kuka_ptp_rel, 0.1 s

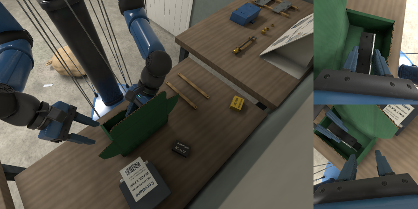R joints 7 -10 117 30 -89 124, 445 -148 145, 35 46 -82, 80 -60 0, 46. L joints -16 1 95 33 -81 113, 445 -11 79, 8 -58 -81, -99 -14 0, 37. Torso joints 764. Base. Camera 693 -62 586, -42 26 -87, 57 82 -3

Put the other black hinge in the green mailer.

L: PTP_REL {A1 -0.32, A2 0.40, A3 -2.68, A4 0.22, A5 2.10, A6 -1.02}
L: GRIP(23.5)
